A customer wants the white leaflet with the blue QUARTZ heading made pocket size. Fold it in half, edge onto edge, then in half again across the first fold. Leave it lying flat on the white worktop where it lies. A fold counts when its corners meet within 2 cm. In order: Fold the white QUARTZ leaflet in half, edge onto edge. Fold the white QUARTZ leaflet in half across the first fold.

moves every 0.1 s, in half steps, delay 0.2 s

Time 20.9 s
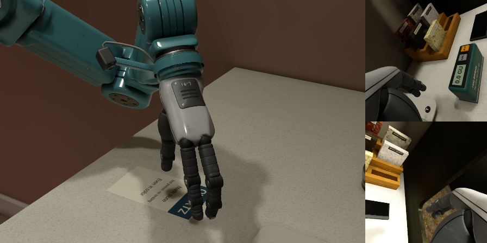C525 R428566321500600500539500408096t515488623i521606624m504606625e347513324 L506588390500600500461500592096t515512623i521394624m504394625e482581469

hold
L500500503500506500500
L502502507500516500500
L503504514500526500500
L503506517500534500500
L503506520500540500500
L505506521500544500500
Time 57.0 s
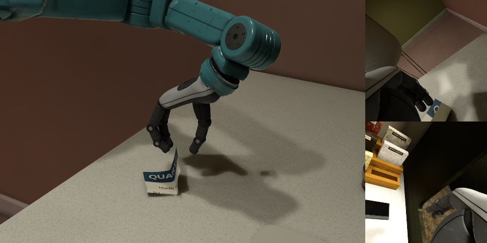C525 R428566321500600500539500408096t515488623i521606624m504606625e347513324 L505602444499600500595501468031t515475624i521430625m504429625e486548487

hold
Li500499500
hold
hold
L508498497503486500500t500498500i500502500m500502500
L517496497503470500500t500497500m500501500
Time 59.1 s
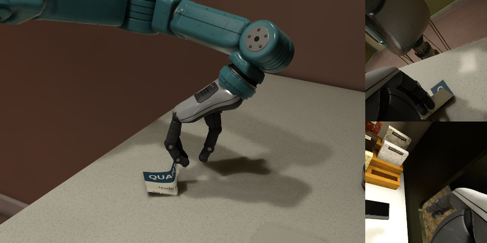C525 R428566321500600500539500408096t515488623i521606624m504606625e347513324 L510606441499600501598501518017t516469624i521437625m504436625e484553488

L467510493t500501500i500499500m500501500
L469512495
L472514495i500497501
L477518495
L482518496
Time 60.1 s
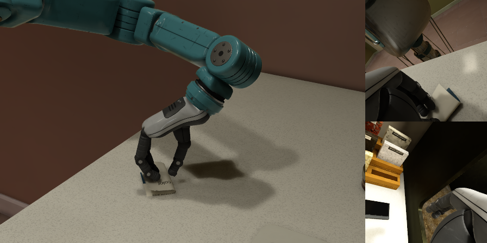C525 R428566321500600500539500408096t515488623i521606624m504606625e347514324 L498611439499600500598501518014t515468624i521439625m504438625e478558492

L491512497500492500500
L491516497
L496516499
L499514499499500501500
L497512500499500504500
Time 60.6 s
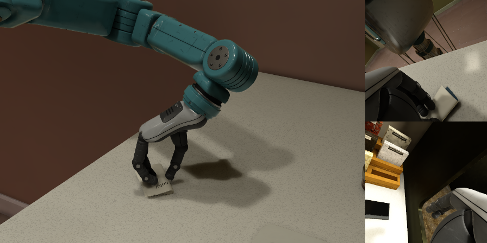C525 R428566321500600500539500408096t515488623i521606624m504606625e347514324 L497614439499600500598501522014t515468624i521439625m504438625e477560492

L500508500
L500510500
Li500499500
hold
Lt499499500
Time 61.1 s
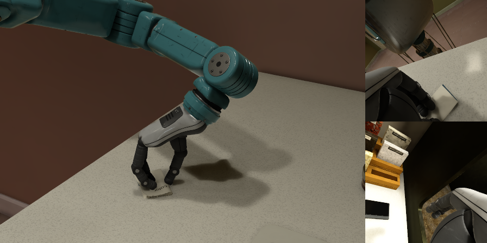C525 R428566321500600500539500408096t515488623i521606624m504606625e347514324 L497615438498600500598502522014t516468624i521439625m504439625e477560492

Lt499500501
L499508501
L500496503500500500500
L500484506500500497500
L504474504
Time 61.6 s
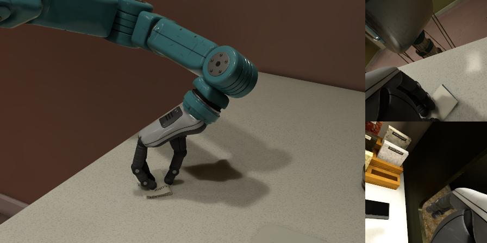C525 R428566321500600500539500408096t515488623i521606624m504606625e347514324 L497615438498600500598502522015t515468625i521439625m504439625e477560492

L510470504501500499500
L514470500501498499500
L514476497500496500500t500500499e508488497
L511484489500492500500
L507492479500490500500
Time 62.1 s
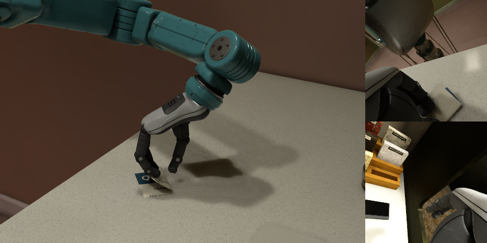C525 R428566321500600500539500408096t515488623i521606624m504606625e347514324 L499609439500600500597500522015t515468625i521438625m504438625e477559492

L502498475500490500500
L503500477500490500500
L501500487
hold
hold
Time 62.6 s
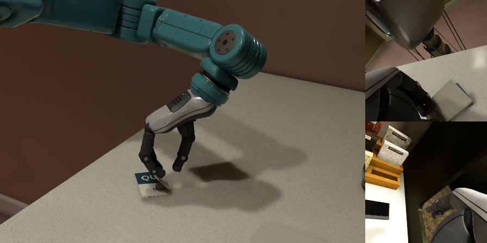C525 R428566321500600500539500408096t515488623i521606624m504606625e347513324 L500607434500600501595500531015t515468624i521438625m504438625e480558490

L494502494500506500500
L487506490500510500500
L481514490500508500500
L483522495
L486526497
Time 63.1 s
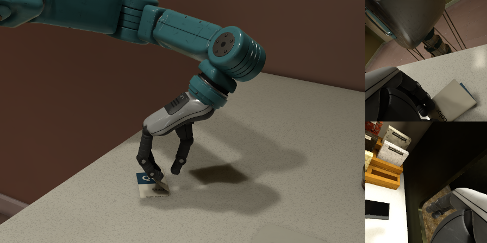C525 R428566321500600500539500408096t515488623i521606624m504606625e347513324 L499608433500600501596500527015t515468624i521438625m504438625e480558490

L491526497
L494524497499500501500
L497522500
L500518500500500503500
L500514500500500503500
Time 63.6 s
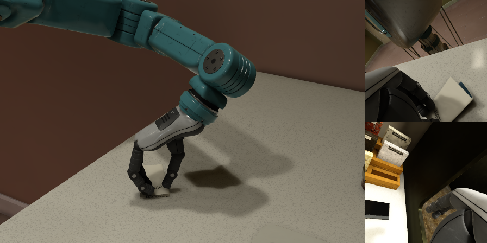C525 R428566321500600500539500408096t515488623i521606624m504606625e347513324 L496614432499600500597501526015t515468624i521438625m504438625e479560490

L501512501
Lt501496499i500503499m500501499
Lt501492498i500505498m500503499
Lt501491498i500506498
hold
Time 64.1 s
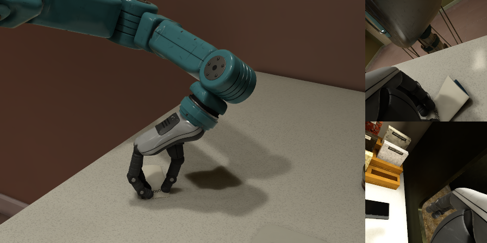C525 R428566321500600500539500408096t515488623i521606624m504606625e347513324 L496615432498600500597502526014t515468624i521438625m504438625e480560489

hold
hold
L500506500
L500502500t500499500i500498501m500499500
L501492501500500500500t500505501i500494502m500496501e501494501
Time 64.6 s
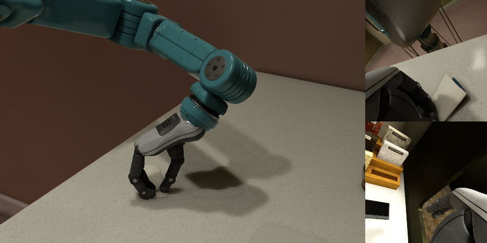C525 R428566321500600500539500408096t515488623i521606624m504606625e347513324 L496616432499600500597501526006t515464623i521444623m504440624e480560489

L501480501500500497500t500508502i500492502m500495501e500488506
L507468501t500509502i500493501
L514464503t500505501
L518468507t500503500i500497500m500498500
L516474510
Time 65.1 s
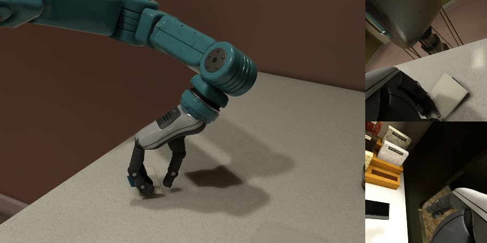C525 R428566321500600500539500408096t515488623i521606624m504606625e347513324 L497611432500600500597500526019t515470625i521436625m504436625e480558490

L500484511500500503500t500504500i500496500m500496500
L482492510500500506500t500502500i500498500m500498500
L470498510499500507500t500505500i500495500m500495500
L468500510499500507500t500502500i500498500m500498500
L470506510t500506500i500494500m500494500
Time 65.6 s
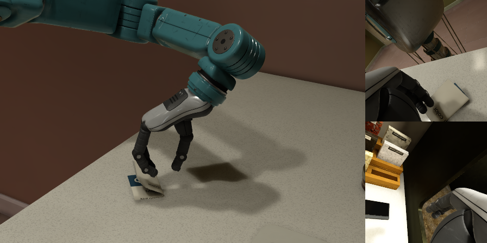C525 R428566321500600500539500408096t515488623i521606624m504606625e347513324 L497606435497600500597503526027t515474624i521432625m504432625e478558491

L479512510t500502500i500498500m500498500
L487514507t500507500i500493500m500493500
L490514504
L494510503i500496500
hold
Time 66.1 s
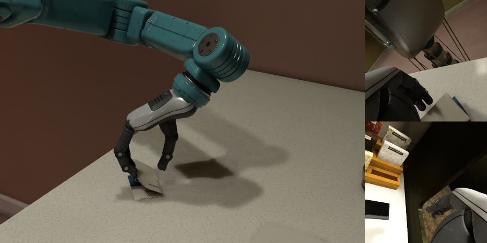C525 R428566321500600500539500408096t515488623i521606624m504606625e347514324 L491608437495600499596505526037t515479624i521427625m504427625e475560494

hold
hold
L490510507i500501500m500501500
L480518514
L479522516
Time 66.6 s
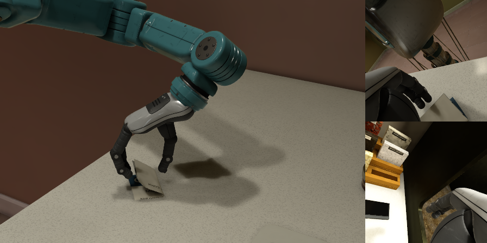C525 R428566321500600500539500408096t515488623i521606624m504606625e347513324 L490610438495600499596505526045t515483624i521423625m504423625e473560495

L486520512t500499500
L492518506
L494516503
L497514500
L500512500
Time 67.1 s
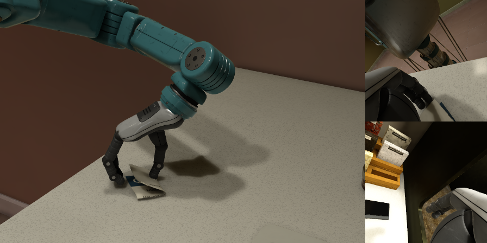C525 R428566321500600500539500408096t515488623i521606624m504606625e347514324 L486615440495600499596505526044t515483624i521424625m504423625e470562497

hold
hold
L501502499
L501492499e506492500
L503482497
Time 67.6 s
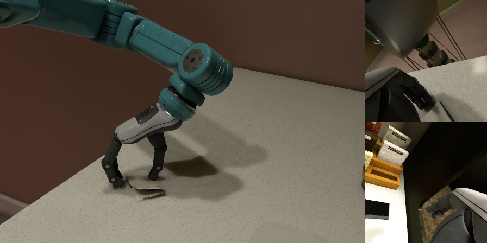C525 R428566321500600500539500408096t515488623i521606624m504606625e347514324 L486615440496600500596504526044t515483624i521424625m504423625e469562497

L506478494
L505482486499494501500
L508486477499488501500
L511490469500484500500
L512496464500484500500
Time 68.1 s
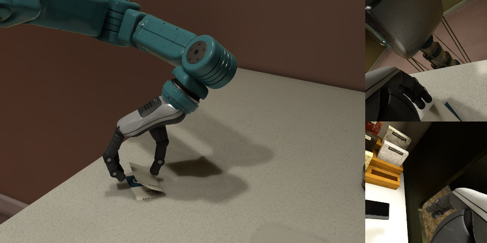C525 R428566321500600500539500408096t515488623i521606624m504606625e347514324 L487611437494600499595506530044t515482624i521424625m504423625e471561496

L512504462
L511512463
L504516476
L498518490
L496518496
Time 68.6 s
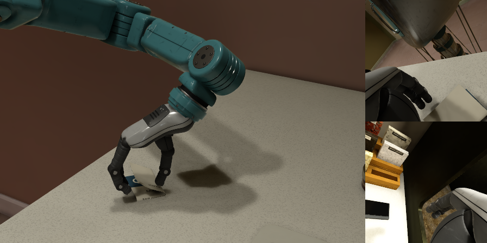C525 R428566321500600500539500408096t515488623i521606624m504606625e347514324 L490612429494600498593506537044t515482624i521424625m504423625e476561492

L497518497
L499516499
L500512500
L499514501
Lt499501500
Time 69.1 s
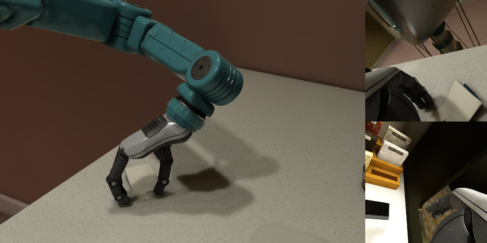C525 R428566321500600500539500408096t515488623i521606624m504606625e347514324 L489615428495600498593505537044t516482624i521424625m504423625e477562491

hold
hold
L501504501e503494500
L501494501t499500501
L503484503
L503476503
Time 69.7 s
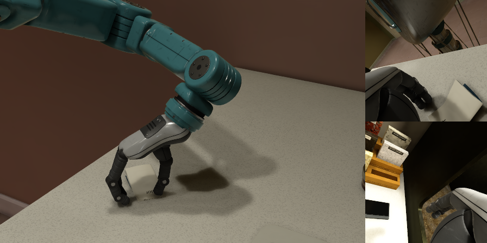C525 R428566321500600500539500408096t515488623i521606624m504606625e347514324 L489615428496600499593504537044t515483624i521424625m504423625e477562491

L504472507
L507472510
L507476513t501500500
L507480513
L503488508
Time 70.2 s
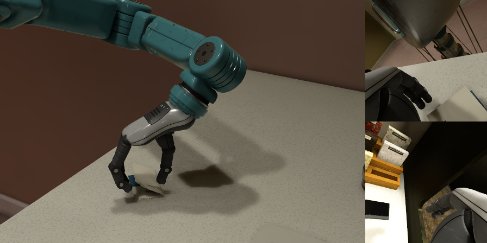C525 R428566321500600500539500408096t515488623i521606624m504606625e347513324 L491609429495600498593506537044t515483625i521424625m504423625e477561492

hold
hold
hold
L503500503501506499500t500497499i500501500
L506498506501512496500t500493499i500503500m500502500
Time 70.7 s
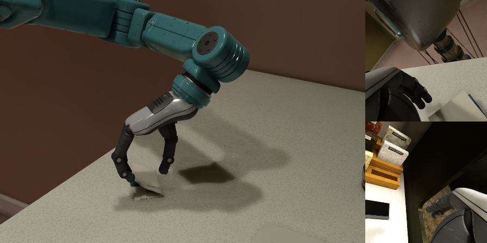C525 R428566321500600500539500408096t515488623i521606624m504606625e347513324 L491606431495600498593506537044t515483625i521424625m504423625e476560493

L507498507501514496500t500496500i500505500m500505500
L507498510501514496500t500497500i500502500m500501500
L507498510501512496500t499500500i500501500m500502500
L507502507501510496500
L509514506501506496500t500497500i500503500m500502500
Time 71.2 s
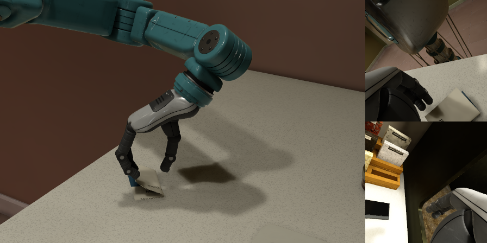C525 R428566321500600500539500408096t515488623i521606624m504606625e347513324 L493606433498600500597502526036t515478624i521427625m504426625e478559492

L506524506t500499500i500502500m500502500
L500526503t500498500m500501500
L496526499t500501500m500501500
L494524497e500500500
L496524499e501494501
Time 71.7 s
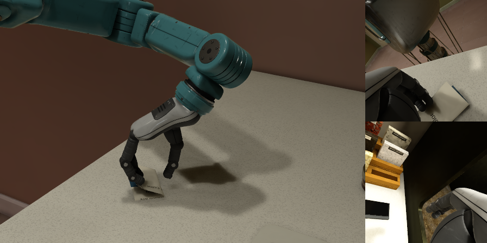C525 R428566321500600500539500408096t515488623i521606624m504606625e347513324 L494611434500600500597500523032t515476624i521429625m504428625e478560491

L500518500e500500500
L500512500e500500500
L500506500
L500504500
hold
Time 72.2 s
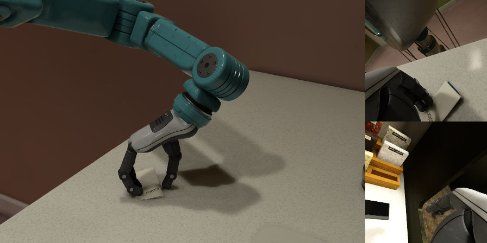C525 R428566321500600500539500408096t515488623i521606624m504606625e347513324 L493615434500600500597500523033t515477624i521429625m504429625e478559491

hold
L501502501501500499500t500499500
L503502500t501495499i500503500m500501500
L504502501t500496500i500504500m500504500
L506502503i500502500m500501500
L507500501499500504500t500494499i500504499m500502500
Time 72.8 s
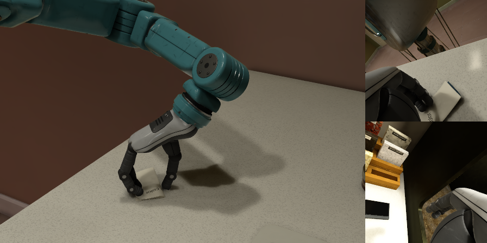C525 R428566321500600500539500408096t515488623i521606624m504606625e347513324 L494615434500600501597500523032t515476624i521430625m504429625e478559491

L507500501497500509500t501490498i500506499m500503499
L506498500496500513500
L504496501496500516500i500504499m500503499
L501494501497500514500m500502500
L500490500499500510500t499501500i500501500
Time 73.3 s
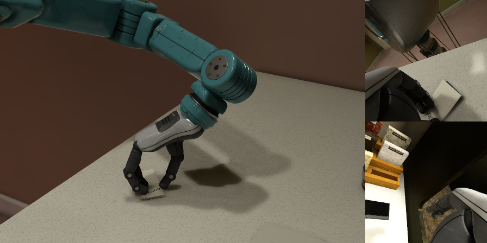C525 R428566321500600500539500408096t515488623i521606624m504606625e347513324 L495615434494600499597506523016t516466623i521437624m504434624e479559490

L497482500499500501500t499504501i500498501m500500501
L496474499500500494500t499508502i500495501m500497501
L496470499503500491500t499510502i500493501m500495501
L497472500504500490500i500495501m500497501
L500478500504500490500i500496500m500497500
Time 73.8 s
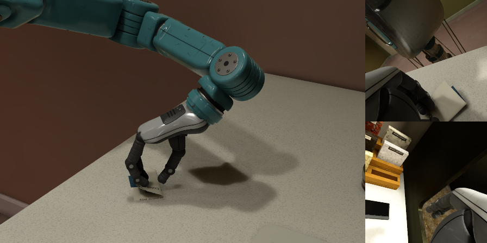C525 R428566321500600500539500408096t515488623i521606624m504606625e347513324 L494610434490599498597510523020t515469623i521435625m504434625e480559490

L500482500501500493500t500503500i500498500
L500490500
hold
hold
hold
